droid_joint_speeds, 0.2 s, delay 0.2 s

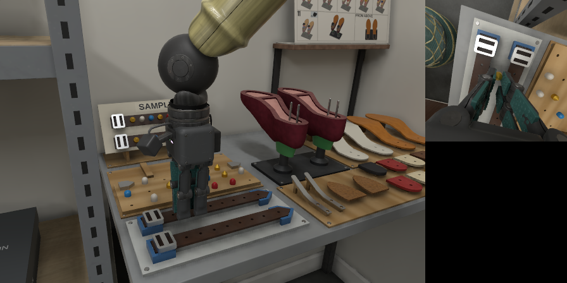R joints 132 2 33 102 -38 -43 145, 706 46 46, 0 0 -100, 100 -4 0, 12. Torso joints 525. Camera 291 218 325, 83 -43 -35, -45 -89 2

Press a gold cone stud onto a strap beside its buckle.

[0.02, -0.03, -0.01, 0.08, -0.01, 0.08, 0.05, 1.00, -0.007]
